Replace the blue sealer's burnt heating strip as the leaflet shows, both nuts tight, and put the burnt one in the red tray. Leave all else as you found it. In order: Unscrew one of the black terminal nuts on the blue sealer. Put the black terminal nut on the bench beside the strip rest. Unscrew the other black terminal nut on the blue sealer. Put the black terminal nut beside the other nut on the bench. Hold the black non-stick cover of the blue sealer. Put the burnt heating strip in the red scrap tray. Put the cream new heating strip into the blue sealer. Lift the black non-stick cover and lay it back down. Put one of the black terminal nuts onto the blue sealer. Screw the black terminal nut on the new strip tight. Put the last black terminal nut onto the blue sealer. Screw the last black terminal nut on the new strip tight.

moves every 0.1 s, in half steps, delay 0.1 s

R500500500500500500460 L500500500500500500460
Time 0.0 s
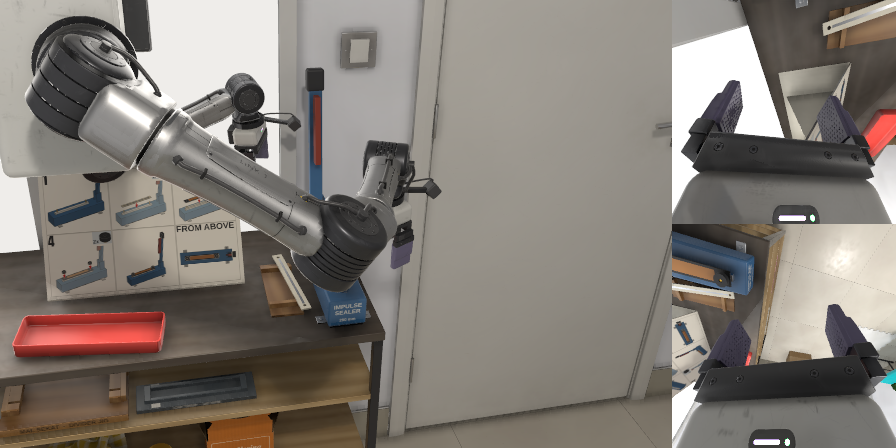C529 R529680559501600509561506421094e509627476 L462687658509599507485508401094e386663624

R500500500500500500460 L500500500500500500460
R500500500500500500460 L500500500500500500460
R500500500500500500460
L500500500500500500460
L500500500500500500464
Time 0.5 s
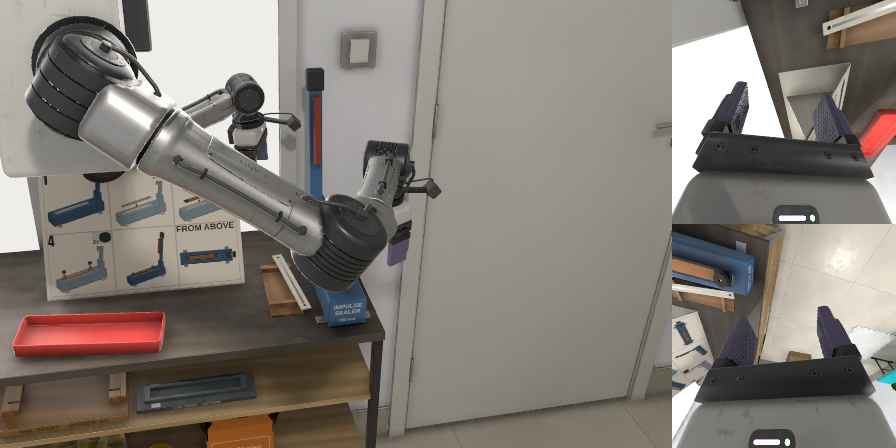C529 R529680559501600509561506421070e509627476 L462687658509599507485508401075e386663624

hold
hold
hold
hold
hold
L503498493
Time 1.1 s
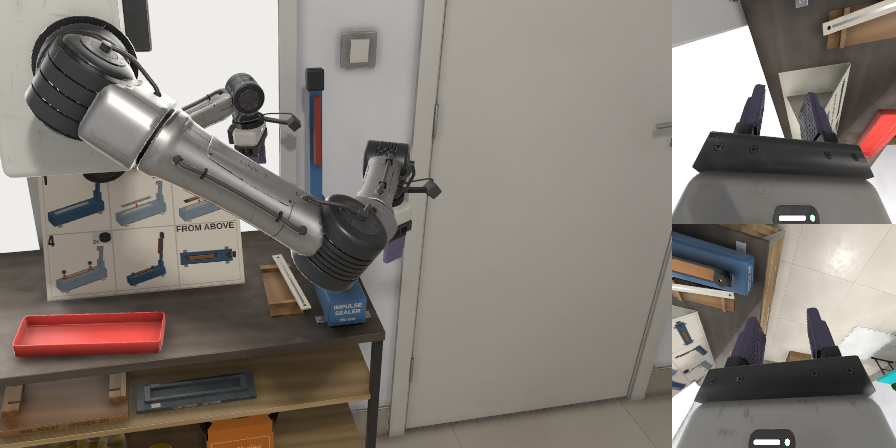C529 R529680559501600509561506421053e509627476 L462687658509599507485508401044e386663624

L509494479
L515490466
L518488458
L518488458
L518490455
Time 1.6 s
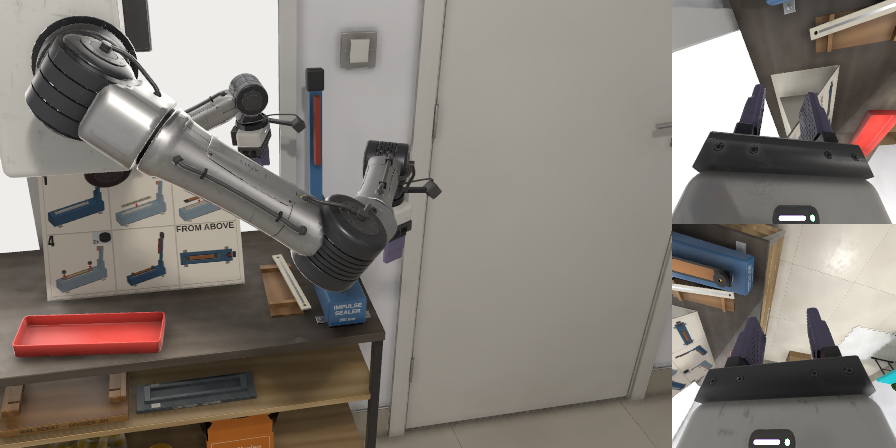C529 R529680559501600509561506421053e509627476 L466685651510599507485508401044e388665622

L518492450e512508482
L521492440e515508479
L522494422e518512465
L527496401e524516445
L524502385e527520403
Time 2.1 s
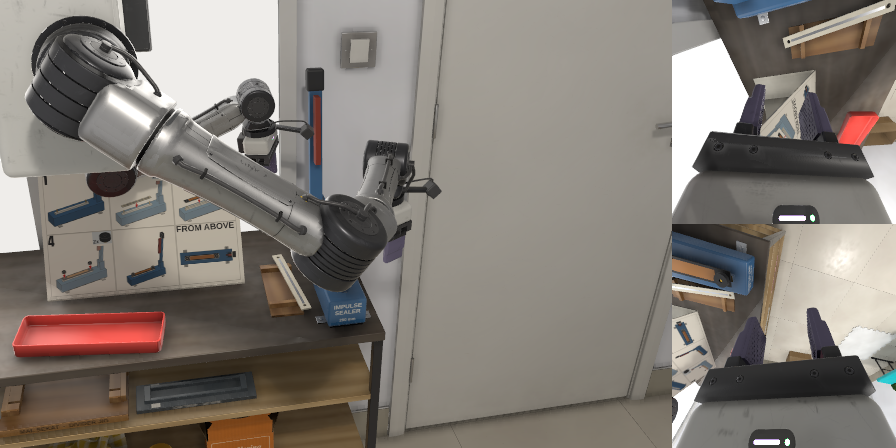C529 R529680559501600509561506421053e509627476 L471683635509599507485508401044e392667615

R500500497 L519508381e526518366
R490508490503500500500 L503510389500504500500e507508361
R479518478506498499500 L483508409500510500500e485496379
R465528464508498499500 L460504419501516498500e453488408
R456538449511498496500 L446502415503520497500e425482437
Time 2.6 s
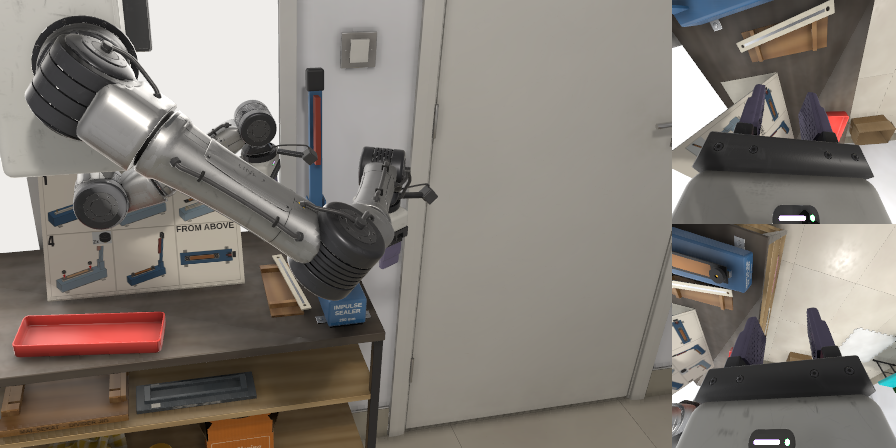C529 R527682556501599511562508422053e507628473 L472684608510599507481508402044e396670586

R450542441513498497500 L437500410503522497500e412478459
R450542441513498497500 L438500414501520498500e413474471
R461532453510498498500 L450500431501516498500
R472522465507498498500 L465500451500512500500
R485512480 L481500472500508500500
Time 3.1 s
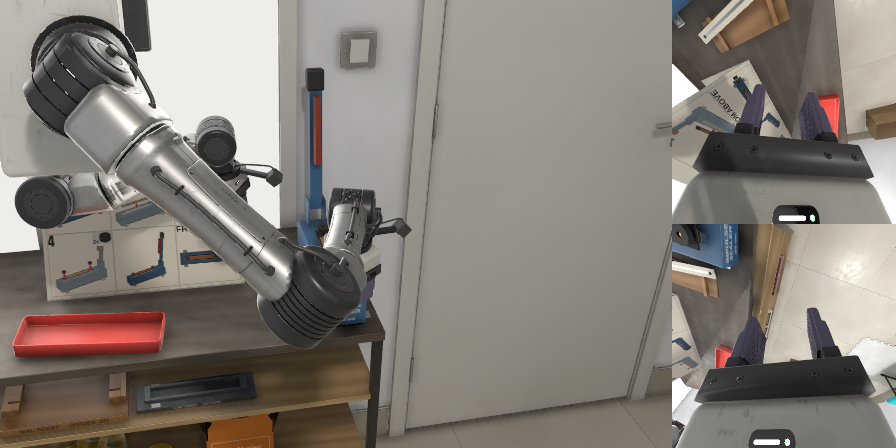C529 R515691542504598521563514424053e500634454 L458684587513599507465511407044e376664574

R495506493503500500500
L500502497
R500500500
hold
hold
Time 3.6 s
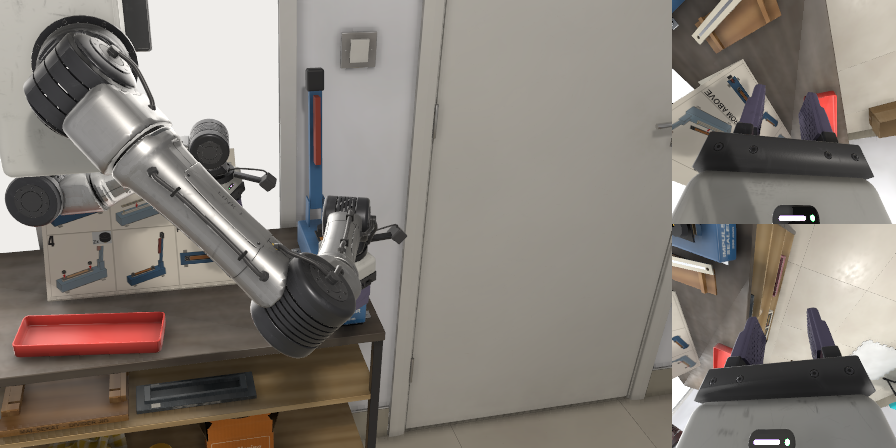C529 R514693541504597522564515424053e498635451 L456684584513599507463511408044e372662573

R502498501 L502498501
R500490500e502492501 L500490500e500492503
R500476500e500476500 L500474500e499476502
R500460500e500460500 L500460500e499460502
R502448501e502452501 L502448501e501454498
R500442500e503450500 L500444500e504454498
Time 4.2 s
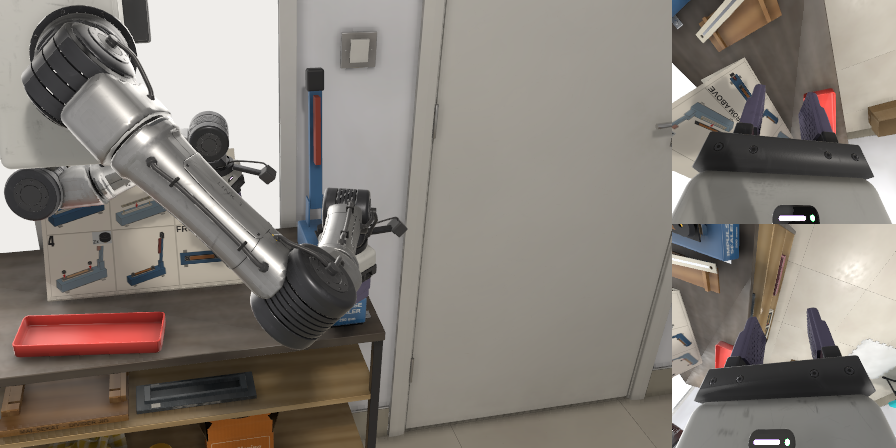C529 R514688541504597522563515424053e498630451 L456679584513599506463511408044e372658573

R500448500e503452500 L500448500e501456498
R501454498e500456500 L500454500e500456500
R500458500e500456500 L500456500e499456502
R500456500e500456500 L500456500e498456499
R500458500e500458500 L500460500e497456500
